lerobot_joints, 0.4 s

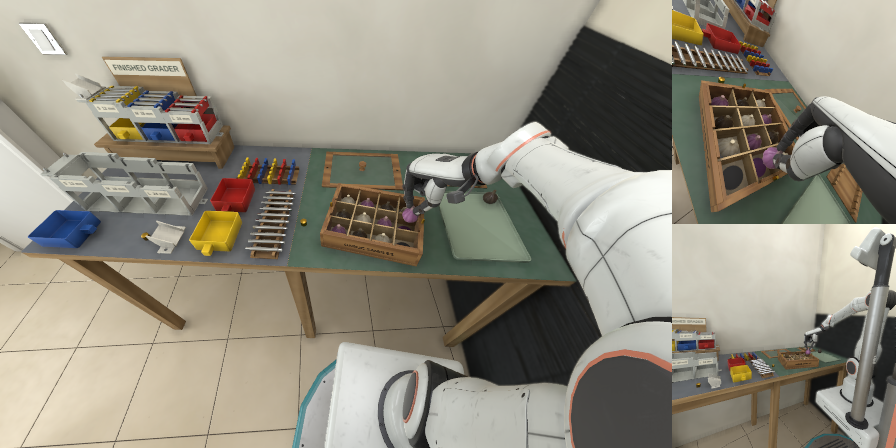R joints 14 -13 125 30 57 -94, 509 33 128, 7 5 -100, 76 64 9, 0, tips 21 52 176, 23 79 178, 10 64 89, -14 61 80, -31 60 72. Torso joints 373. Base. Camera 16 168 614, 63 10 -77, 16 -99 0
{"j1.pos": 13.6, "j2.pos": -13.1, "j3.pos": 125.4, "j4.pos": 29.7, "j5.pos": 57.5, "j6.pos": -93.7, "grip.pos": 0, "thumb_x.pos": 21.1, "thumb_y.pos": 52.3, "thumb_z.pos": 176.0, "index_x.pos": 23.2, "index_y.pos": 78.6, "index_z.pos": 177.7, "middle_x.pos": 9.5, "middle_y.pos": 64.1, "middle_z.pos": 89.1, "ring_x.pos": -14.1, "ring_y.pos": 61.4, "ring_z.pos": 79.6, "little_x.pos": -31.1, "little_y.pos": 59.6, "little_z.pos": 72.2, "t1.pos": 372.6, "forward.pos": 0.0, "left.pos": 0.0, "turn_left.pos": 0.0}

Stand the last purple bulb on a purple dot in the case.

{"j1.pos": 13.5, "j2.pos": -12.1, "j3.pos": 127.0, "j4.pos": 32.0, "j5.pos": 55.3, "j6.pos": -95.3, "grip.pos": 0, "thumb_x.pos": 23.4, "thumb_y.pos": 63.0, "thumb_z.pos": 172.9, "index_x.pos": 24.7, "index_y.pos": 68.6, "index_z.pos": 174.3, "middle_x.pos": 9.4, "middle_y.pos": 63.6, "middle_z.pos": 89.2, "ring_x.pos": -14.5, "ring_y.pos": 61.1, "ring_z.pos": 79.7, "little_x.pos": -30.4, "little_y.pos": 59.2, "little_z.pos": 72.7, "t1.pos": 372.5, "forward.pos": -0.1, "left.pos": 0.1, "turn_left.pos": 0.0}
